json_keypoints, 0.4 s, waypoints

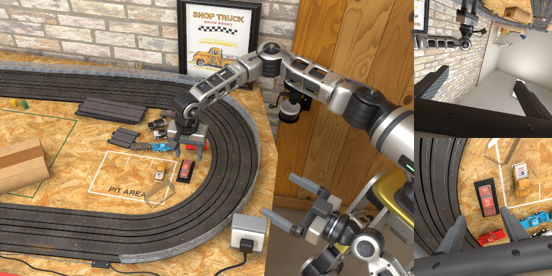R 414 -517 77, 0 0 -100, 70 -71 0, 58. L 383 -153 273, 33 -94 0, 94 33 0, 110. Camera 832 222 1083, -37 -56 -74, -83 55 0
{"right": {"points": [413.9, -517.1, 197.1, 386.6, -489.4, 77.1, 441.2, -545.0, 77.1]}, "left": {"points": [343.5, -39.6, 272.7, 444.8, -131.2, 272.9, 322.2, -174.4, 272.6]}}

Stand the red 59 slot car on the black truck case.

{"right": {"points": [388.5, -496.7, 235.6, 360.9, -468.8, 115.7, 415.5, -524.4, 115.6]}, "left": {"points": [343.2, -39.6, 272.7, 444.6, -131.0, 272.8, 322.0, -174.5, 272.7]}}
